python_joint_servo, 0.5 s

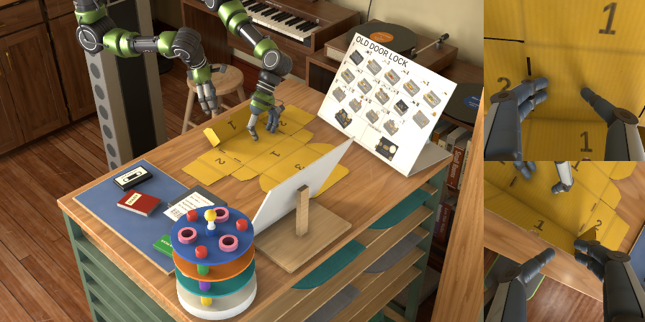R joints -18 -1 103 29 -97 68, 477 -58 114, 37 -3 -93, 58 -77 25, 29, tips 0 -23 145, 12 23 146, -12 23 147. L joints -11 26 50 41 -72 89, 595 49 20, 1 0 -100, 0 -100 0, 49, tips 0 34 145, 12 -32 147, -12 -33 147. Torso joints 788. Base. Camera 1784 -1126 1160, -59 54 -60, 69 72 -4
right.servo_j([-0.311, -0.014, 1.795, 0.508, -1.700, 1.193])
right.gripper.move(0.029)
right.move_thumb(0.000, -0.023, 0.145)
right.move_index(0.012, 0.023, 0.146)
right.move_middle(-0.012, 0.023, 0.147)
left.servo_j([-0.193, 0.457, 0.873, 0.722, -1.252, 1.556])
left.gripper.move(0.049)
left.move_thumb(0.000, 0.034, 0.145)
left.move_index(0.012, -0.032, 0.147)
left.move_middle(-0.012, -0.033, 0.147)
torso.move(0.788)
base.move(0.000, 0.000, 0.000)

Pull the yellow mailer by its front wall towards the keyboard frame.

right.servo_j([-0.554, -0.041, 1.733, 0.126, -1.710, 0.721])
right.gripper.move(0.031)
right.move_thumb(0.000, -0.025, 0.145)
right.move_index(0.012, 0.024, 0.147)
left.servo_j([-0.187, 0.459, 0.825, 0.732, -1.230, 1.521])
left.gripper.move(0.058)
left.move_thumb(0.000, 0.034, 0.146)
left.move_index(0.012, -0.036, 0.148)
left.move_middle(-0.012, -0.046, 0.149)
torso.move(0.787)
